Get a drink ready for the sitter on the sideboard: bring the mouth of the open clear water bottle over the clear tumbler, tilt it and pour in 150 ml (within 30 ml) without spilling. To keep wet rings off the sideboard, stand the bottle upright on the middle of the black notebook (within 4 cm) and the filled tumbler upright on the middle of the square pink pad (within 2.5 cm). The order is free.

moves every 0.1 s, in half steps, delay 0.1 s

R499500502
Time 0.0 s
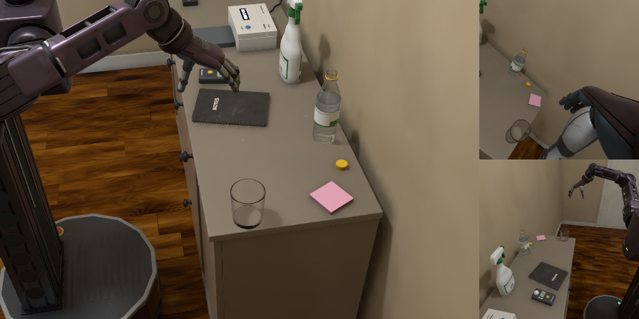C542 R483663484500600500598500518081t513490603i518589604m503590605r489590602l476588586e405639447

Rt500499500i500502500
Rt500493497i500508496m500505498r500502499
Rt500486493i500514492m500511494r500508496l500504497
Rt499483489i500518488m500516489r500512493l499510493
Rt500486489i500515489m500516488r500518487l498515486
Ri500511490m500511491r500513490l498513488
Rt500496495m500506495r500509493
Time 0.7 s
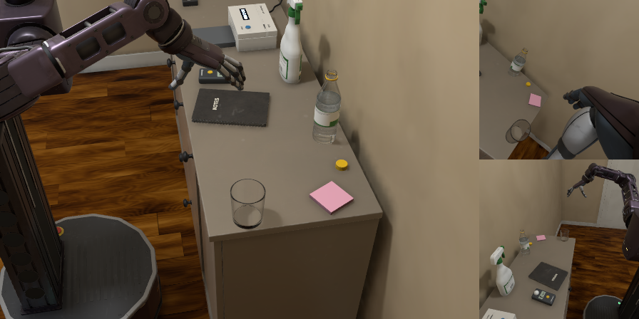C542 R483663484500600500598500518081t512473593i518605596m503605596r489602595l476595580e405639447

Rt500498498r500504497
Rl499503496
hold
R499498508506502500500l499503496
R499498514516508502500e497504497
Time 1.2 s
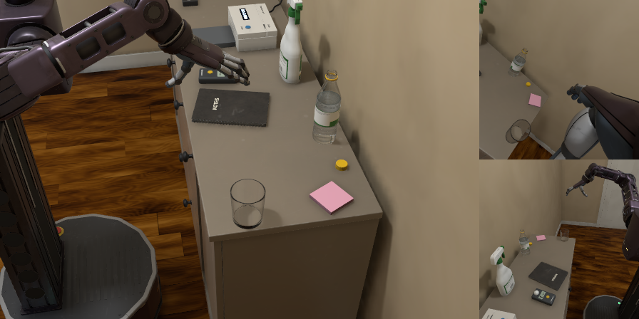C542 R483663484500600501598500518081t512469589i518610590m503611591r489611588l475602573e405639447

R498500523529512503500e493506495
R497498529541518505500e490510494
R497494535553524508500e488516491
R497486540565528510500e487518489
R498478544578532515500l500502497e486524486
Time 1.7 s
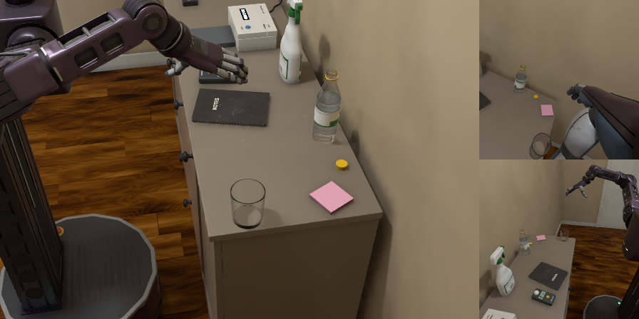C542 R483662491498594535600501503081t512469589i518610590m503611591r489611588l474603572e403640446

R500468543590538522500e485524488
R504458538600542529500e484526487
R510448530608544536500e486530486
R517438517618544544500e486532486
R523434501627544554500e490536487
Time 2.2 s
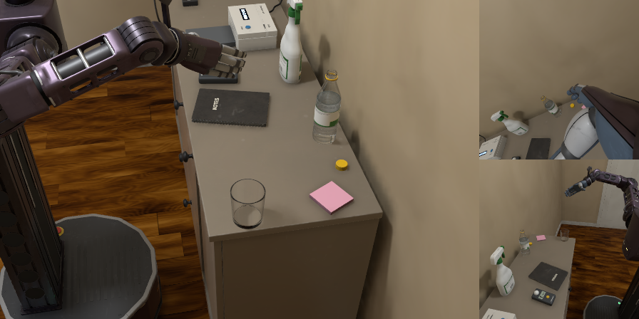C542 R484650502506534594592535482081t512469589i518610590m503611591r489611588l475603572e399646443

R531436480634542563500l499502497e492536488
R539444460642540571500e496542488
R548458439650536578500
R553482426653530581500
R556512419656526585500
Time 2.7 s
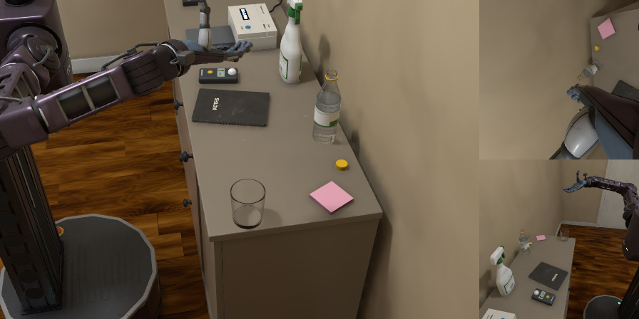C542 R494634494545444570557578526081t512469589i518610590m503611591r489611588l475603572e397655440

R555542421661522589500
R552570428662518590500
R545594445659518588500
R535612464656518589500e516534498
R523622485651520587500
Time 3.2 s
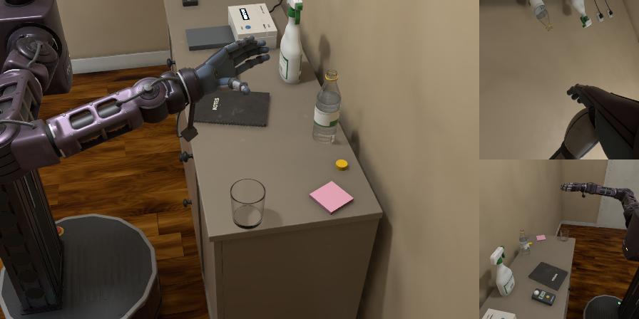C542 R510651470595484473528498596081t512469589i518610590m503611591r489611588l474604572e399665439

R514616503640524581500
R507604516624530572500
R502588522609532567500
R497576529597534564500
R491566533586536560500
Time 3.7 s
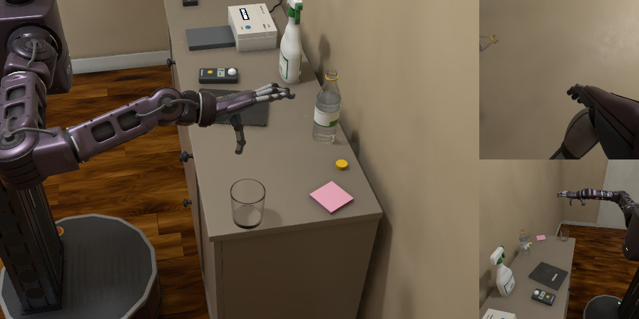C542 R512681472567573488570442541081t512469589i518610590m503611591r489611588l474604571e405670439

R486558535577538556500
R484548535566536552500
R483538532555532545500
R482532529544530541500
R483526528536528535500
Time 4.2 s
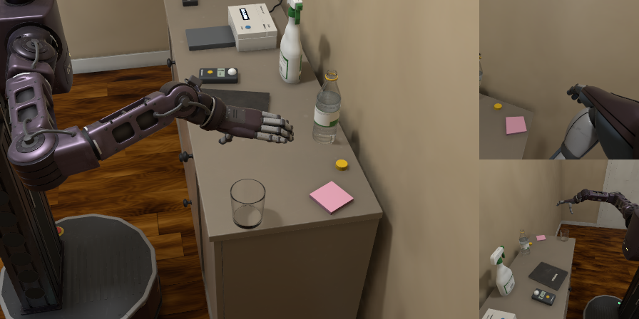C542 R508694480532592523595470490081t512469589i518610590m503611591r489611588l474604571e413672441

R485520522527522530500
R486514518519516523500
R489508513513512516500
R494502509508508507500
hold
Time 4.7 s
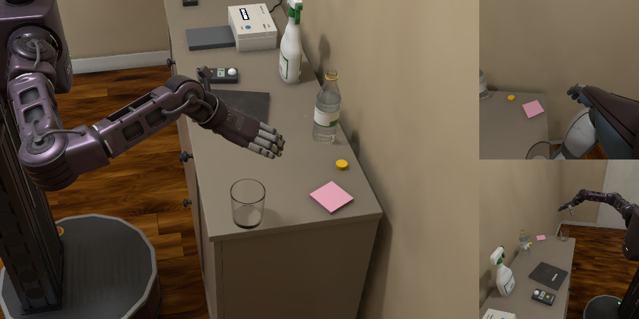C542 R504699486515590540595498468081t512469589i518610590m503611591r489611588l474605571e417674443

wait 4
R497498503
hold
Re500490500
hold
hold
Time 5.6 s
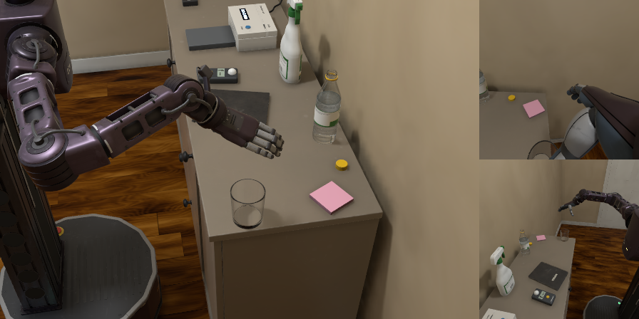C542 R503699486515590541594500467081t512469589i518610590m503611591r489611588l474605570e417673443

R499500502
R499504502
R499514502e500516500
R499530502e500532500
R499544502e500544500
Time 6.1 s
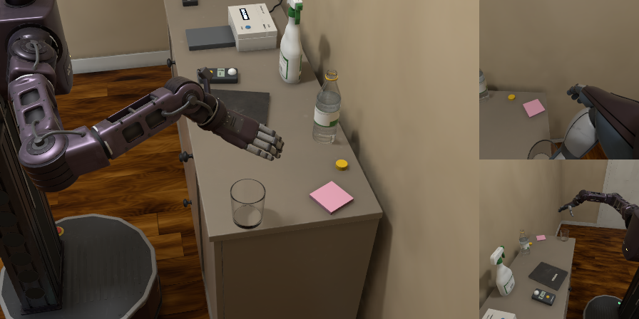C542 R503701486515590541594500467081t512469589i518610590m503611591r489611588l474605570e417674442

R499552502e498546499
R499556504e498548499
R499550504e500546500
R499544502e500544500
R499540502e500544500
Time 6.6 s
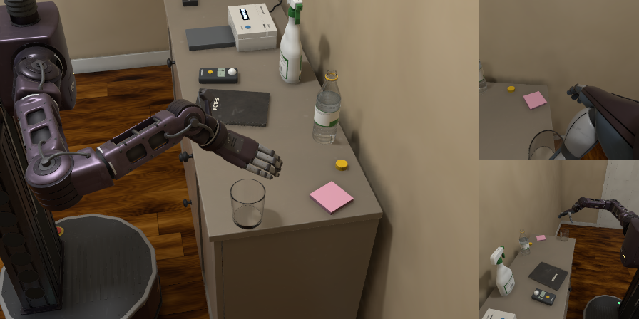C542 R503714487515590541594500467081t512469589i518610590m503611591r489611588l474605570e416686442

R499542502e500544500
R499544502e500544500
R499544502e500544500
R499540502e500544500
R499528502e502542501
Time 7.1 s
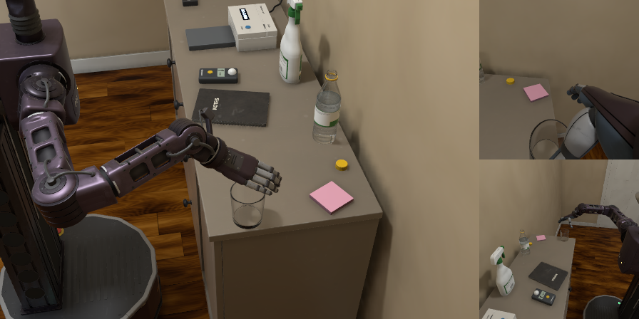C542 R503726486515590541594500467081t512469589i518610590m503611591r489611588l474605570e416698442

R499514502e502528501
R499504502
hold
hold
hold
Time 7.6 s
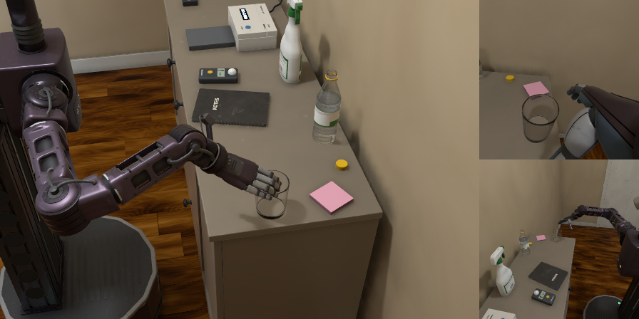C542 R503729486515590542594500467081t512469589i518610590m503611591r489611588l474605570e417703443

hold
R512500509t500504504i500493506m500493506r500492506l502494507
R529502518t500511509i500488509m500488509r500487509l502489511
R553502529t500511508i500488509m500488509r500487509
R571502539t500509506i500494504m500495504r500495504l501495504
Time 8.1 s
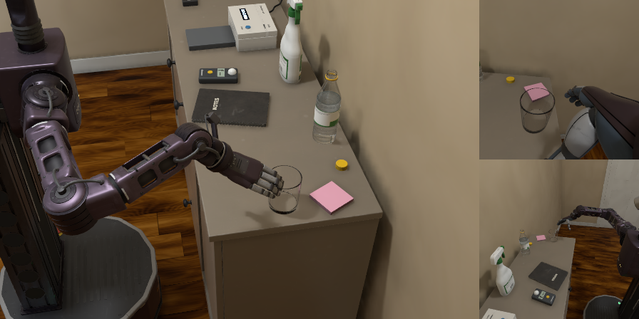C542 R507729489515590542594500467081t512475595i518602596m503603597r489602594l476597579e420704444

R576504543i500496503m500496503r500497503l500499501
R570508540t500503502r500498501
R548518530t500497498i500496502m500497501
R526528517t500495497i500499501
R510536506t500501500
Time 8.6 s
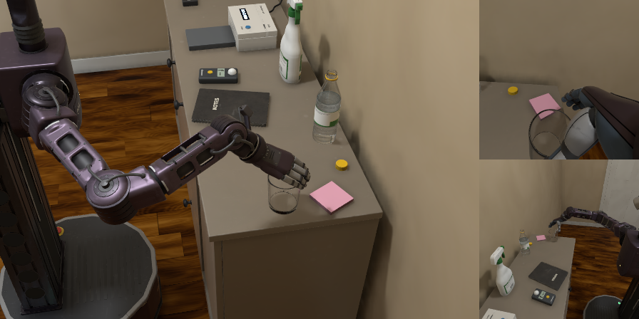C542 R523731497514590542594500467081t512482599i518596600m503597601r489597598l476595581e437709454

R501536503t500505502i500497501m500499501
R497530501t500502501i500500499m500500501
R497520501t500502501i500499500
R499510502i500502499m500501500
hold
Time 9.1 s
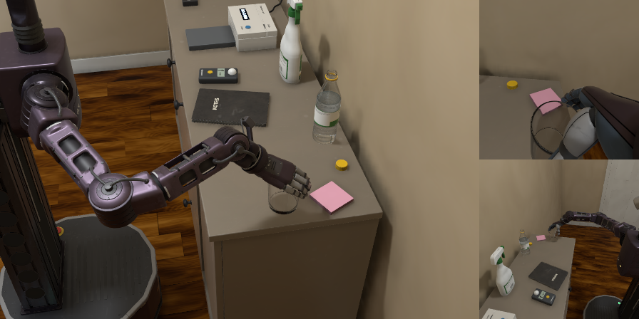C542 R525740498515590541594500467081t512482599i518595601m503596602r489597598l476595581e437712455

hold
R497498501
Rt500499500
hold
Rt502498500i500497502m500494503r500497503
Rt501507503i501491503m500491502r499491503
Rt499509504m499491502r498491503
Rt497511504i502491503m499491502r498491503
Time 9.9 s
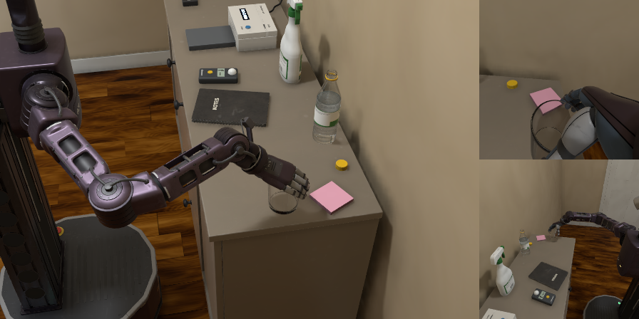C542 R525740498515590541594500467081t513485601i518590603m503590604r489591601l476595581e437712455

Rt497518504i501491502m500491501r499491502
Rt498517503i501491502m500491501r500491502
Rt499520502i500491501m500491500r500491501
Rt498523501i499491501m500491500r500491501
Rr500491500
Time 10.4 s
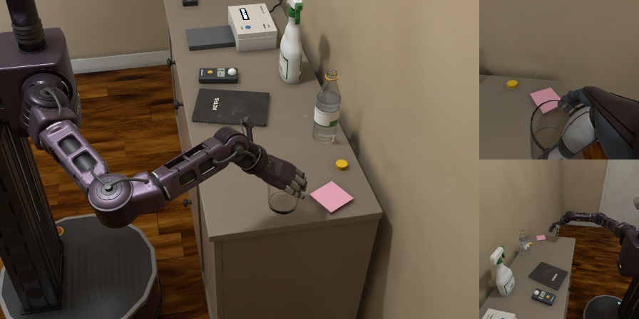C542 R524740498515590541594500467073t510497605i520584604m502583605r488579603l476595581e437712455

Rt500523500
Rt501522500i500493501r501491500
Rt500519501
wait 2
R499490502
R502480501
R509470504500502500500
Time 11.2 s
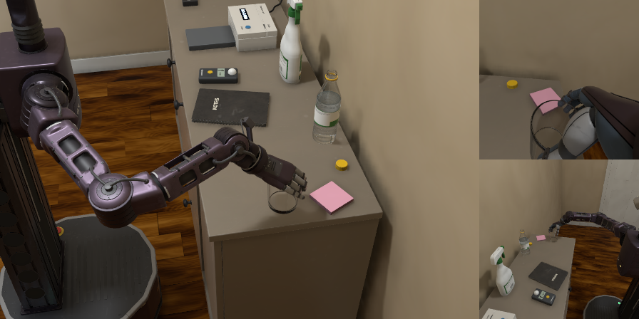C542 R524740498515590541594500467073t510498604i520583604m502583605r488578603l476595581e437712455

R521464506500504500500
R543464510500506500500
R562470511500510500500
R578480514498514499500e558488561
R586486517499516497500e562482572
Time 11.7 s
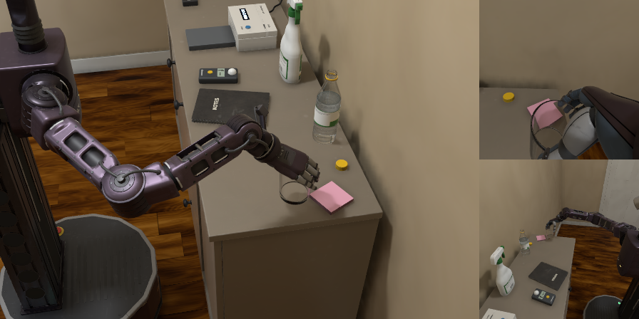C542 R533733499516590541593501462073t510498604i520583604m502583605r488578603l476595581e445710461

R580494514499514497500
R570502513500512500500
R550510509498510499500
R531514508499508497500
R514514503
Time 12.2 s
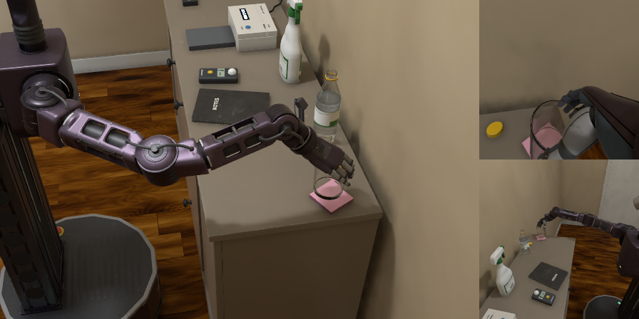C542 R553733502520590539588501452073t510498604i520583604m502583605r488578603l476595581e458707480

R504510501
hold
hold
hold
hold
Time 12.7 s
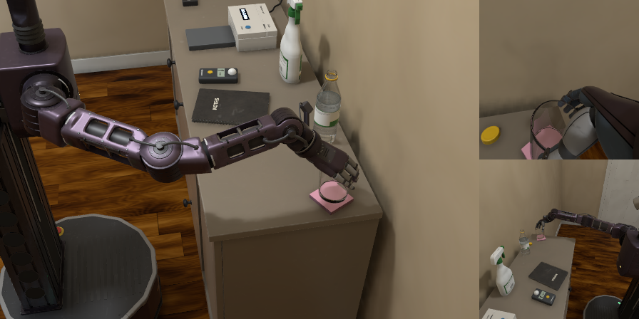C542 R555735502521590538587500451073t510498604i520583604m502583605r488578603l476595581e459708482

hold
R496496500
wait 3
R497498501
R497500501
R497504501
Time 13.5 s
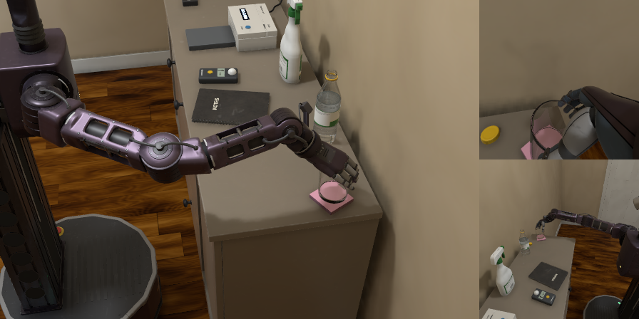C542 R555736502522590538587500451073t510498604i520583604m502583605r488578603l476595581e459708482

R497506503
R495506502
R496506500
R498506499
R497496501
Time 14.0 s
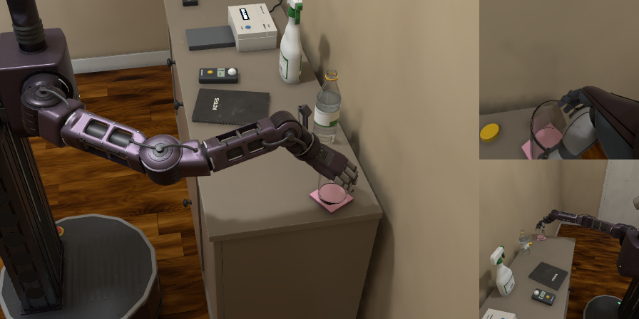C542 R555737502522590538587500451073t510498604i520583604m502583605r488578603l476595581e459709482

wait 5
R497498501t499514501i500495501m500494500r501494500
Rt500505501i500498500m500498500r500498500
Rt500499500i500501500m500501500r500501500l500501499
R497496501t500497500i500503500m500503500r500503500
Rt500496500i500505500m500505500r500503500l501502498
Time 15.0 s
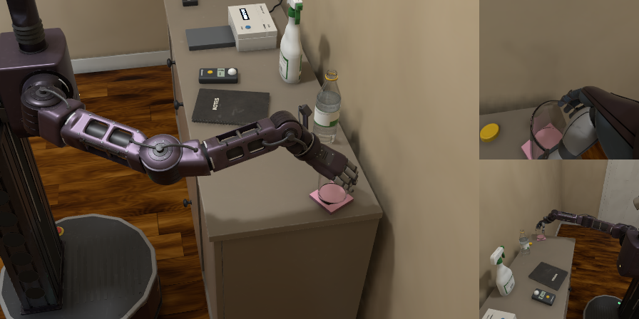C542 R555737502522590538587500451076t510495604i520584604m502584605r488579603l476595581e459709482

Rt501488496i499515495m501515495r501510498l499509491
Rt502485493i498511495m501511496r501515496l500506494
Rt502489495i498506497m501507497r501513496l500501499
Rt501497498r501508497l501494506
Rt501502500l500495505
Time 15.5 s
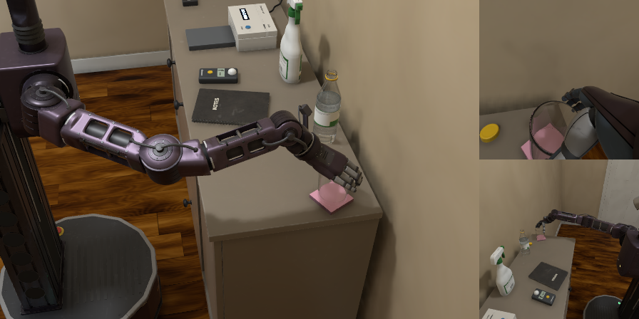C542 R555737502522590538587500451081t512480598i518597600m503597601r489595600l476600576e459709482

Rt501503501l501495504
R497492501t500497499i500503498m500503498r500505497l500501499
R497482501t500496498
R499468504501500498500m500503498l500503497
R499452508503502497500l500502498
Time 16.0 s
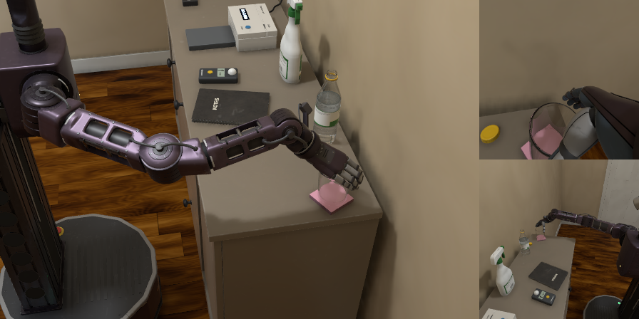C542 R555735502522590538587500451081t513479598i518599598m503599600r489600596l476596580e459708482

R500438515509504493500
R504432523515506489500
R505436532520508482500
R505448543526512478500
R499466551528514477500
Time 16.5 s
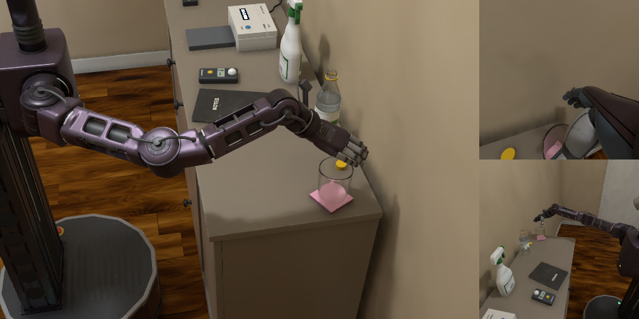C542 R556720508533582547584498446081t513479597i518600598m503600599r489601596l477596580e459704482

R491482561529512475500
R483500571529512475500
R478514577529512475500e490546492
R474528578531514476500e492552499
R470540576531512476500
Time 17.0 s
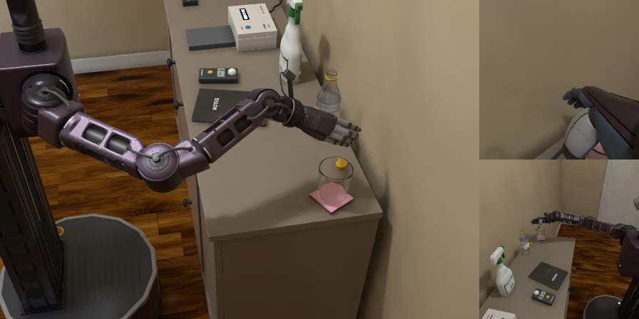C542 R555717523552561559577495437081t513479597i518600598m503600599r489601596l477596579e457713479

R465552572531512476500
R462564569531512476500
R463568563528512477500
R466564553526512478500e477582536
R473552541520510482500e479566532
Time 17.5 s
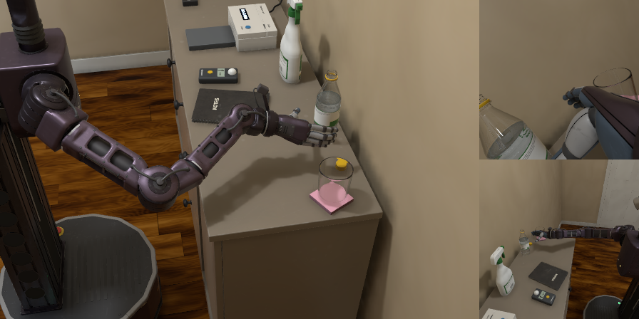C542 R546732542570529565568498427081t513479597i518600598m503600599r489601596l477596579e453733484

R479536531513506488500e482552529
R489520517507502494500e488534521
R495508507503502497500
hold
hold
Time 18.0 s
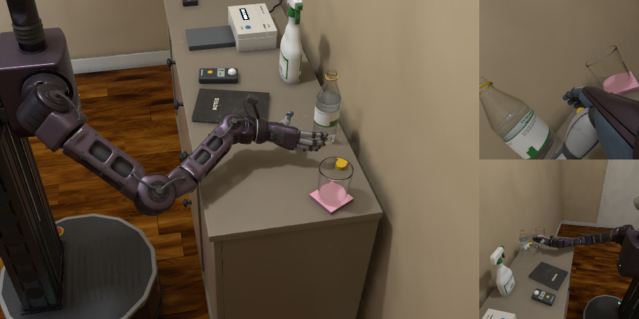C542 R543739547575517564565500424081t513479597i518600598m503600599r489601596l477596579e449745490

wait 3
R499498502
hold
hold
R499500502
hold
hold
R505498509
R517498517
R533498532
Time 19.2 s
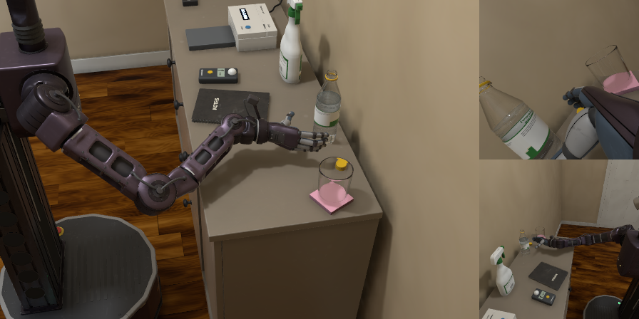C542 R544739548575517564565500424081t513479597i518600598m503600599r489601596l477596579e450745491

R544500541
R548500547
R549498545
R541498538
R533498530
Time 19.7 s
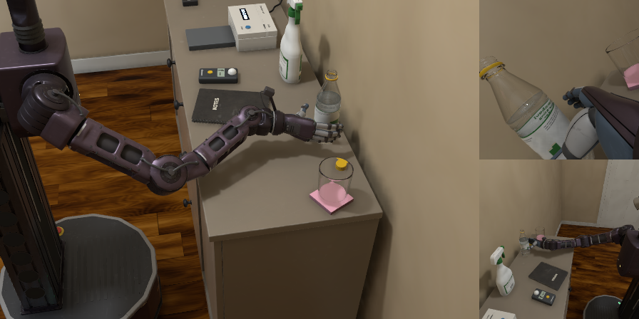C542 R554739557575517564565500424081t513479597i518600598m503600599r489601596l477596579e455742506

R522498521
R514496514
R504498506
hold
hold
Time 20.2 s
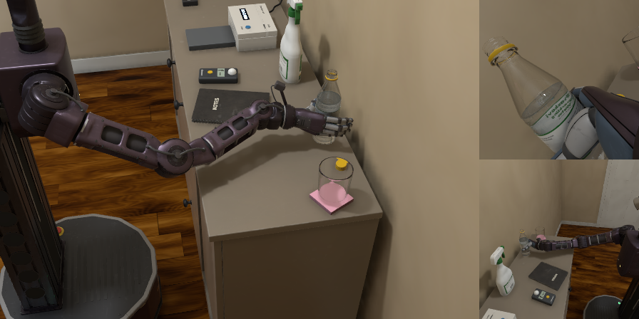C542 R561739563575517564565500424081t513479597i518600598m503600599r489601596l477596579e458738515

Rt502498500i500497502m500497503r500497503l497497502
Ri500491504m500492503r500491504l499494505
Rt502498500i501491504m500491503r499491504l497493505
R499498502t502498499i502491503m499491502r497491503l497493505
Rt503498499i504491502m499491501r496491503l497492504
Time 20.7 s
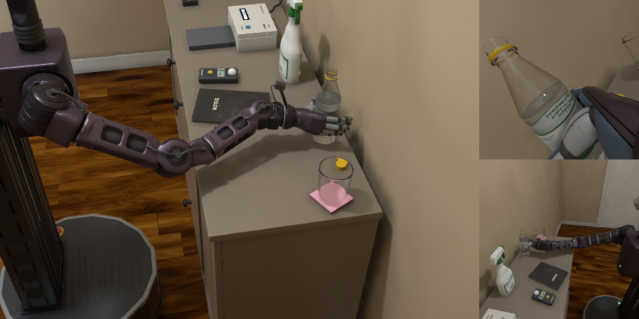C542 R561739563575517564565500424081t514477597i518593601m503594602r489594600l475590584e458738515

Rt504498499i503491502m499491501r496491502l498492504
Rt503502502i502491502m500491501r498491502l498492504
Rt504509505i500491501m500491500r500491501l498492503
Rt501513506i499491501m500491500r501491501l499492503
Rt498515505i499491500m500491499r501491501l499492502
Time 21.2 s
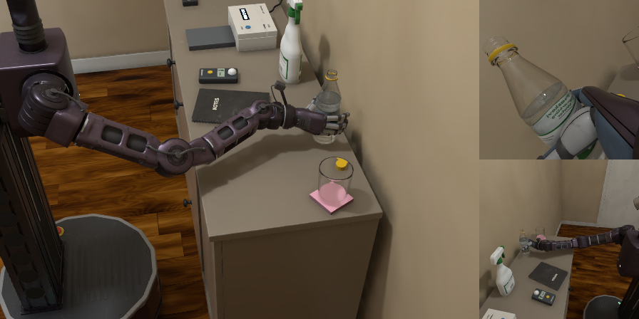C542 R561739563575517564565500424081t519477598i522581604m502582604r484582603l471580590e458738515

Rt498523506i499491500m500491499r501491500l499491502
Rt496520505i499491500m501492499r501491500l500491502
Rt495518503i499491499m501492498r501491499l500491501
Rt494518502i499491499m501492498r501491499l500491501
Rt494518502m500492498r502491499
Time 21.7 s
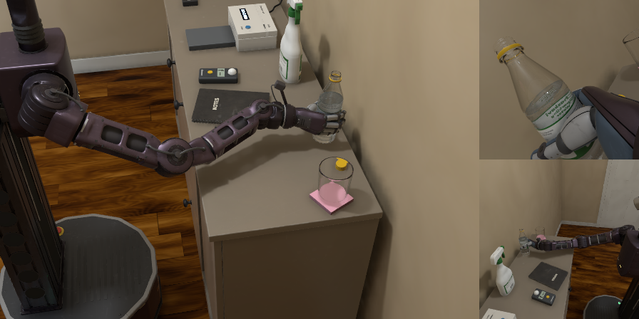C542 R561739563575517564565500424059t519497605i520568605m503568602r486568603l468571593e458738515

R497502501t494517502m500492498r502492498l501495501
Rt496513502m500492498r502492498
hold
hold
R499494502
